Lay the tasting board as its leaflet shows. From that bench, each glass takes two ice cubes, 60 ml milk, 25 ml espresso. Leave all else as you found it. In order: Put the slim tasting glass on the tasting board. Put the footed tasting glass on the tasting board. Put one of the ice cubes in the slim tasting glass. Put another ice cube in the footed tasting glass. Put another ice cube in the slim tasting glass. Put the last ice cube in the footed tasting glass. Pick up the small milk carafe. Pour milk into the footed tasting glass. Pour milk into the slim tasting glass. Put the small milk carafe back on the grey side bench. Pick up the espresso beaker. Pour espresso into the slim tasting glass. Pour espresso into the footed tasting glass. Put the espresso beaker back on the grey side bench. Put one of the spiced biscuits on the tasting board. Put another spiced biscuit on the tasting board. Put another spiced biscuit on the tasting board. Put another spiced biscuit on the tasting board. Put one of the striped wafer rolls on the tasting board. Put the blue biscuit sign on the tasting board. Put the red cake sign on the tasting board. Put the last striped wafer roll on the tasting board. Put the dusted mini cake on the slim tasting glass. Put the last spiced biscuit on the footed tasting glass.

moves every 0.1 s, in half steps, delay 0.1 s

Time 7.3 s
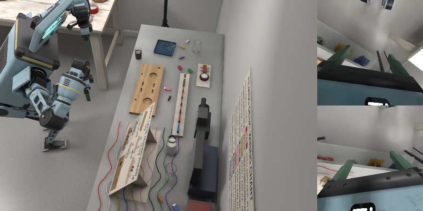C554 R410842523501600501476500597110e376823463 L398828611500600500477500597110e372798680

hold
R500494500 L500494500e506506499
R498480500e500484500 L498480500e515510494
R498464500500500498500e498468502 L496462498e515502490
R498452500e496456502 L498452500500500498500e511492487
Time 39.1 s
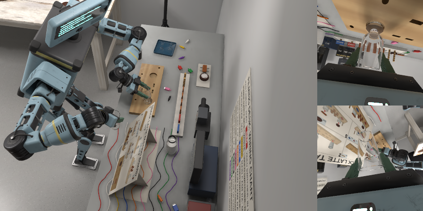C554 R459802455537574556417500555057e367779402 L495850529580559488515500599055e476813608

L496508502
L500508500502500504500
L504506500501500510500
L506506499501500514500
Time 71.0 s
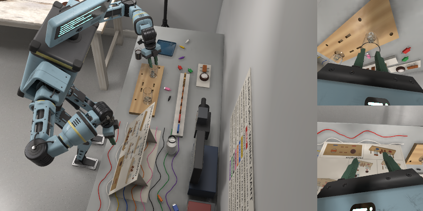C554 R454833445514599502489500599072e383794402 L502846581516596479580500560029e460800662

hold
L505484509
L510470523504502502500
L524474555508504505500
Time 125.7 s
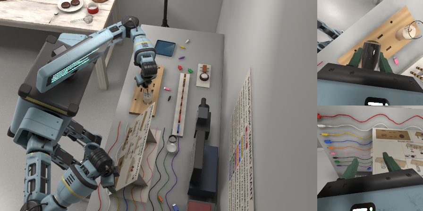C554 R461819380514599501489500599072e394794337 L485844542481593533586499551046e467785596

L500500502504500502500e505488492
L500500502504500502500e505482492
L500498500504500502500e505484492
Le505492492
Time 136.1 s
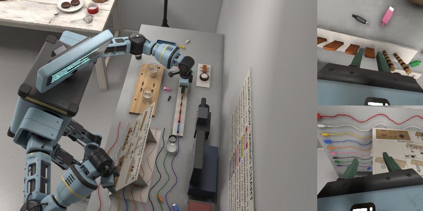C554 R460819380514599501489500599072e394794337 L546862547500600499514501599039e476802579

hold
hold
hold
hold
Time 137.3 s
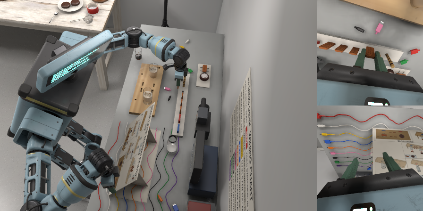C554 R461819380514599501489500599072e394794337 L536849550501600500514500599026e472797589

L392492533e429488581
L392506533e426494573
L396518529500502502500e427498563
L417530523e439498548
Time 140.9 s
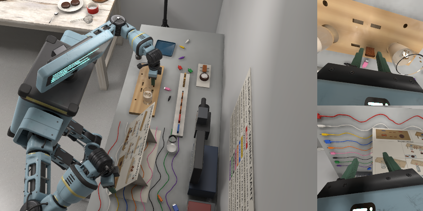C554 R461819380514599501489500599072e394794337 L502859560500600500515500599038e447798614

L528446485
L554452467
L577458452e572492445
L590470445
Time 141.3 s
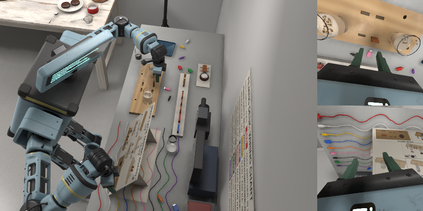C554 R460819380514599501489500599072e394794337 L510848555500600499515500599038e452796610

L596478446500498500500
L596490444
L594498444
L588512447
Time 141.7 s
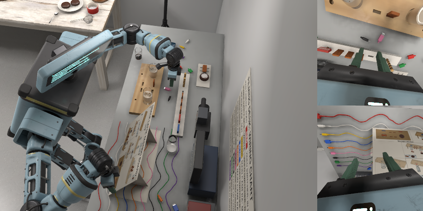C554 R460819380514599501489500599072e394794337 L531844543499600499514501599038e469796593

L577524454
L551532471
L523532488
L508522499
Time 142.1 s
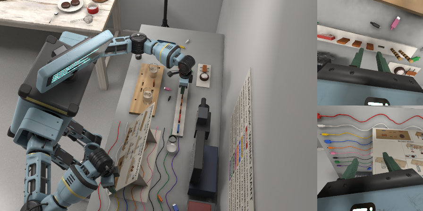C554 R461819380514599501489500599072e394794337 L544849534499600499514501599038e479797576

hold
hold
L498502500
hold
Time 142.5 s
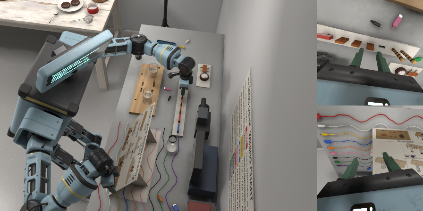C554 R461819380514599501489500599072e394794337 L545851534500600499514501599038e479798574

L500504500
L500524500e500502498
L500546500
L500552502
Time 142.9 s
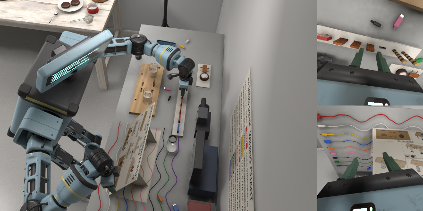C554 R460819380514599501489500599072e394794337 L545854534500600499514501599038e479799575

L498546502
L500528500
hold
hold
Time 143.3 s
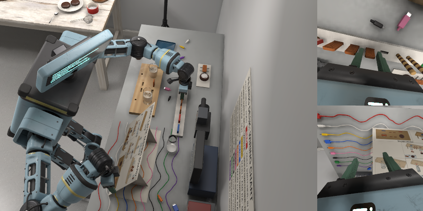C554 R461819380514599501489500599072e394794337 L545862534500600499514501599038e478803574

L498500500500500500487
hold
L500500500
L500500500500500500497
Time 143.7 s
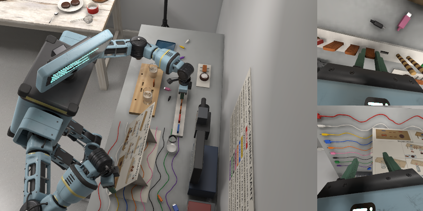C554 R461819380514599501489500599072e394794337 L545862534500600499514501599026e478803574

hold
hold
L500500500500500500496
L500500500500500500509
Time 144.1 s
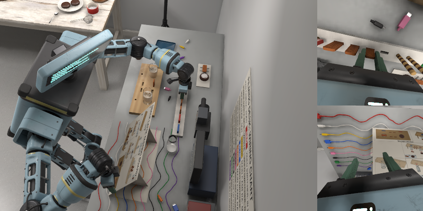C554 R461819380514599501489500599072e394794337 L545862534500600499514501599026e478803574

hold
hold
hold
hold
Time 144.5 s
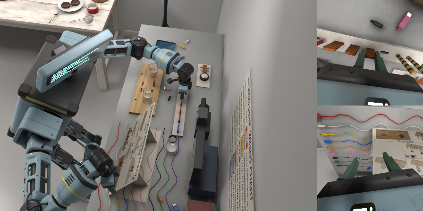C554 R461819380514599501489500599072e394794337 L545862534500600499514501599026e478803574

L500480500
L498460502
L483448506
L463448510
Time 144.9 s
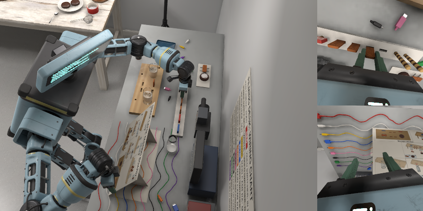C554 R461819380514599501489500599072e394794337 L544857535500600499514501599026e478801575

L434456519
L409470527e455486584
L396482531
L392492531
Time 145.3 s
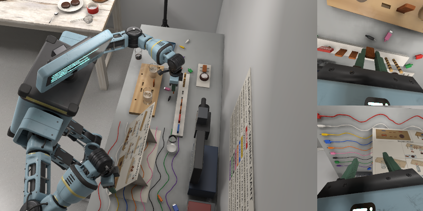C554 R461819380514599501489500599072e394794337 L528848539501600500514500599026e472798589

L392504531500502502500
L396516531
L415530525
L440540518
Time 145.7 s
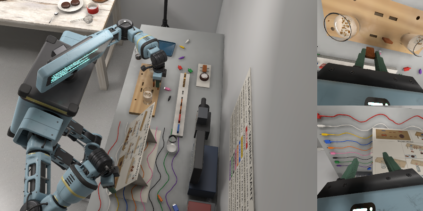C554 R461819380514599501489500599072e394794337 L506850546501600500515500599026e458798605

L467542509
L488536503
L498522502
hold
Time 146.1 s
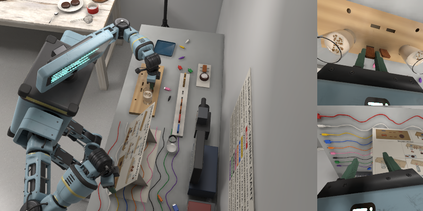C554 R461819380514599501489500599072e394794337 L500858548500600500515500599026e453800609

hold
hold
hold
L502502498e504496496
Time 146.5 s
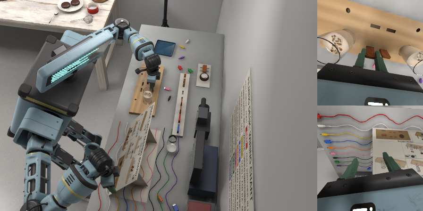C554 R460819380514599501489500599072e394794337 L500858548500600499515500599026e452800609

L502504498e504496496
L500504500e502498498
L500506500
L500506500
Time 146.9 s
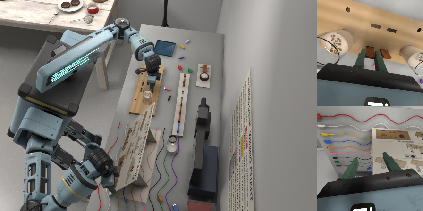C554 R461819380514599501489500599072e394794337 L500859548500600500515500599026e453799609

L500508500
L500510500
L500510500
L500510500
